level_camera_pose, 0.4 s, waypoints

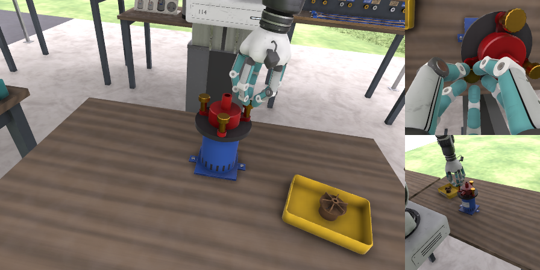R 130 270 510, -11 99 -2, -46 -3 89, 24, tips 0 -20 146, 18 -9 146, 15 13 146, -9 17 146, -19 -2 146. Base. Camera 475, 4 60 80, 100 -7 0
R532568377489599498454497589024t500500500i500500500m500500500r500500500l500500500 B500500500

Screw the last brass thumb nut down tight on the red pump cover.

R529552380490599498450497587039t500491500i511499500m502510500r493507500l490494501
